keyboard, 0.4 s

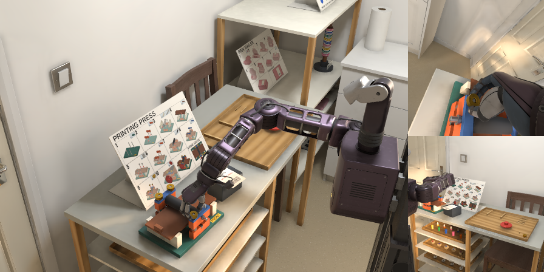R -30 1037 1117, 0 100 -1, -86 -1 -50, 18, tips 8 25 104, 20 55 105, 5 55 105, -8 33 50, -18 34 45. Base. Camera 1153, 0 55 84, 100 0 0

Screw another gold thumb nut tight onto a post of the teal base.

> a1 e17 x16 thumb 2 0 0 ring 0 0 -1 little 0 0 -1
